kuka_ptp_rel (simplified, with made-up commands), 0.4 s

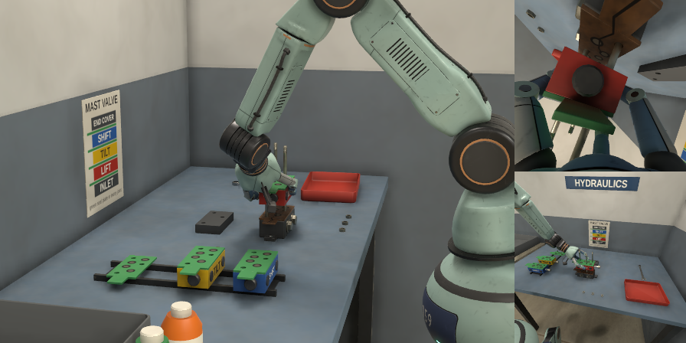R joints 28 26 118 -76 54 61, 275 -401 97, -31 -78 -54, 91 -40 6, 35, tips 0 -60 146, 7 6 145, -3 6 146. Torso joints 199. Base. Camera 583 1232 505, -17 -96 -22, -98 17 0

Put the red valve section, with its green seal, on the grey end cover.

PTP_REL {A1 0.46, A2 -4.87, A3 -0.41, A4 3.23, A5 1.20, A6 -6.28}
GRIP(32.5)
SET_middle({middle_x -1.5, middle_y -1.5, middle_z 1.9})
